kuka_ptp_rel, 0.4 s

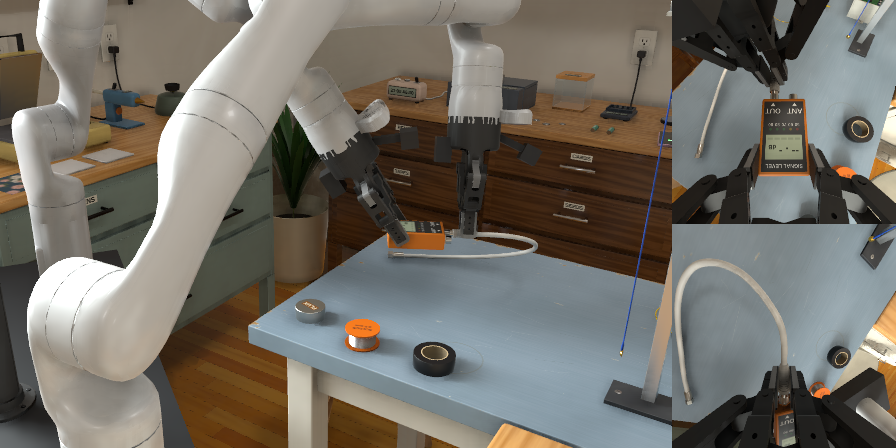R joints 37 52 32 47 -15 96 -42, 594 -119 137, -13 -22 -97, -45 -86 25, 11. L joints 64 27 20 101 7 22 -26, 493 -86 135, 49 -25 -83, -46 -89 0, 49. Camera 24 -908 514, 38 84 -38, 91 -41 1

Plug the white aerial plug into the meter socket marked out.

R: PTP_REL {A1 0.11, A2 -0.12, A3 -0.52, A4 0.27, A5 -0.53, A6 0.48, A7 -0.11}
R: GRIP(0.4)
L: PTP_REL {A1 -0.34, A2 -0.23, A3 -0.06, A4 -0.14, A5 0.00, A6 -0.84, A7 0.18}
L: GRIP(39.6)
